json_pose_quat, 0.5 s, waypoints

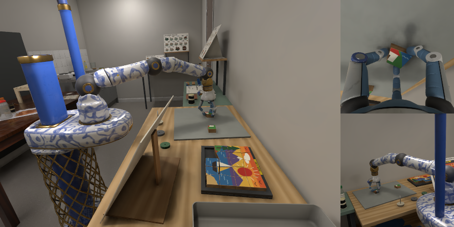R 668 273 32, 7 0 -100, 100 7 7, 48, tips 0 -30 145, 29 15 146, -30 14 146. Base. Camera 531 -817 448, -10 93 -35, 99 8 -6
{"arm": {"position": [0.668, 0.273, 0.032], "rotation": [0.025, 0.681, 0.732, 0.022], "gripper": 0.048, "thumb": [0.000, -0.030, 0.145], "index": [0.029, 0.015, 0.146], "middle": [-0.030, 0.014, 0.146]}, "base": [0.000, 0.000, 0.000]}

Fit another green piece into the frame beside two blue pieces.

{"arm": {"position": [0.668, 0.271, 0.049], "gripper": 0.033, "index": [0.022, 0.013, 0.144], "middle": [-0.022, 0.013, 0.144]}}
